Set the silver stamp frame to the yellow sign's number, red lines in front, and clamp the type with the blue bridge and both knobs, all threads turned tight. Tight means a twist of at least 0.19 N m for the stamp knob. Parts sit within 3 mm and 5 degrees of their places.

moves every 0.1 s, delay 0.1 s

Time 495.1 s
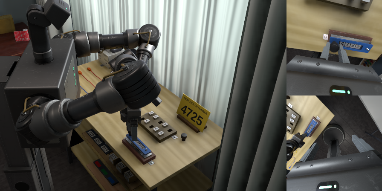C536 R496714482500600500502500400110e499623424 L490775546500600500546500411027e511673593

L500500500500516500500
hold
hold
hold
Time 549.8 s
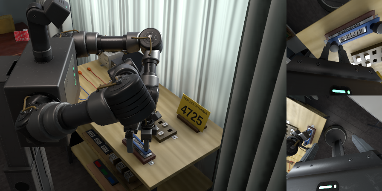C536 R496714467500600500477500403110e495624408 L508776520500600500516500599027e513666567

L500500500500560500500e500502501
L500500500500561500500
L500500500500560500500e500502500
L500500500500560500500
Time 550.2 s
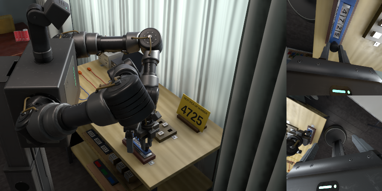C536 R496714467500600500477500403110e494624408 L508776520500600500584500555027e513666567

L500500500500560500500e500503502
Re500500501 L500500500500561500500e500502502
L500500500500560500500
L500500500500560500500e500500500
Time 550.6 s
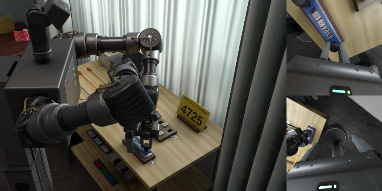C536 R496713467500600500477500403110e494624408 L508776520500600500597500474027e513666567

L500500500500560500500
L500500500500560500500
L500500500500556500510
L500500500500537500500
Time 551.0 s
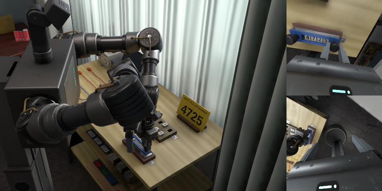C536 R496713467500600500477500403110e494624408 L508776520500600500547500412027e512665566

L500500500500516500500
hold
hold
hold
L500500500500477500500
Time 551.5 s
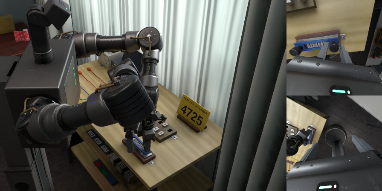C536 R496714467500600500477500403110e494624408 L508776520500600500525500403037e512663564

L500500500500454500500
L500500500500441500500
L500500501500440500500
L499500501500440500500
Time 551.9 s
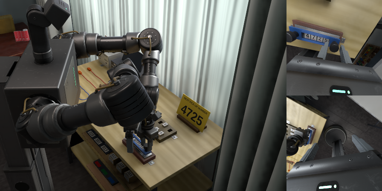C536 R496714467500600500477500403110e494624408 L508776520500600500569500427037e513666567

L500500500500440500500e501510508
L500500499500440500500
L500500500500440500500
L500500500500440500500
